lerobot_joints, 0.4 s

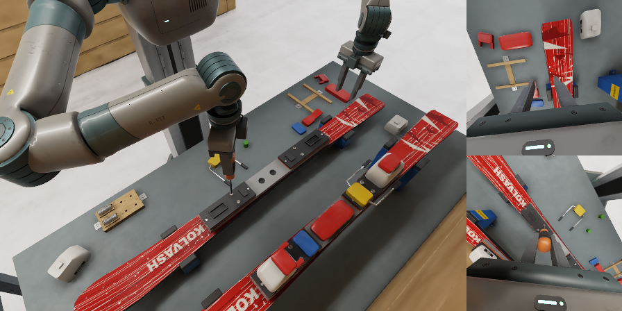R joints 77 39 -79 117 82 -97 33, 530 -164 260, 0 0 -100, -69 73 0, 29. L joints 82 68 -106 115 77 -70 -40, 489 403 143, 0 0 -100, 100 0 0, 50. Torso joints 892. Base. Camera 833 -361 801, -48 33 -81, 62 78 -4
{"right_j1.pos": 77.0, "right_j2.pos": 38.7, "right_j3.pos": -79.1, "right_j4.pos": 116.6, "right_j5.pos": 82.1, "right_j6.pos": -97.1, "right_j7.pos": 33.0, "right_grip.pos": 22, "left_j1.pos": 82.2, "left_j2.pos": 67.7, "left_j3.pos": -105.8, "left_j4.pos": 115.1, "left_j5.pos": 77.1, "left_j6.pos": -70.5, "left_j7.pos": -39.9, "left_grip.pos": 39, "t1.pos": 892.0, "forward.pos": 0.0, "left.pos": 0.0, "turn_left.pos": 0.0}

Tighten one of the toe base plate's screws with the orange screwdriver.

{"right_j1.pos": 74.2, "right_j2.pos": 38.7, "right_j3.pos": -75.9, "right_j4.pos": 116.4, "right_j5.pos": 80.6, "right_j6.pos": -98.8, "right_j7.pos": 94.9, "right_grip.pos": 0, "left_j1.pos": 82.3, "left_j2.pos": 67.7, "left_j3.pos": -105.7, "left_j4.pos": 115.1, "left_j5.pos": 77.2, "left_j6.pos": -70.6, "left_j7.pos": -39.9, "left_grip.pos": 39, "t1.pos": 890.8, "forward.pos": 0.0, "left.pos": 0.0, "turn_left.pos": 0.0}
